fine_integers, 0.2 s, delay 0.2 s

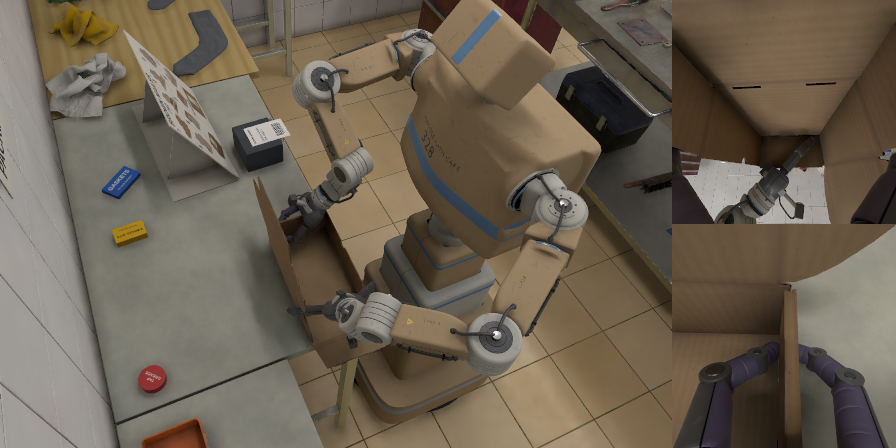R 464 -115 24, 70 -7 -71, -7 -100 4, 4, tips 0 -10 144, 0 11 145. L 425 114 52, -7 -68 -73, 100 -8 -2, 126, tips 0 100 127, 0 -100 130. Base. Camera 728 680 1189, -28 -53 -80, -91 42 5
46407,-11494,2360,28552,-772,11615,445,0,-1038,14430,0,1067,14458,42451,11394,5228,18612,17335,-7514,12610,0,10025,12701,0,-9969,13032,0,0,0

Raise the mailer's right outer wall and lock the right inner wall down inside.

46392,-11450,1328,28406,-828,12059,0,0,-457,14202,0,269,14161,42469,11366,5207,18633,17336,-7505,12610,0,10071,12667,0,-10030,12987,11,5,0
